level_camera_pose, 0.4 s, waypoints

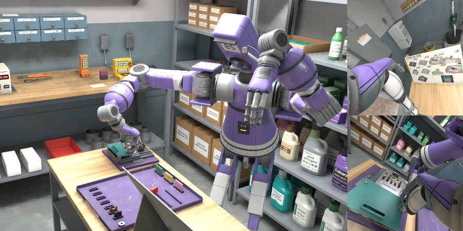R -167 760 1580, 0 100 0, 88 0 47, 14, tips 15 31 124, 23 59 125, 6 60 124, -10 43 56. L 248 380 1057, 0 100 0, 39 0 92, 96, tips 15 12 123, 21 -106 124, 4 -106 125, -13 -107 122. Base. Camera 834, 1 35 94, 100 -4 0
R458690645500600500588500547014t500500500i500500500m500500500r500500500 L562595514500600500539500592096t500500500i500500500m500500500r500500500 B500500500

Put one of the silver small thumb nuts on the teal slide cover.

R459690645500600500592500461000t502517495i498492497m500495498
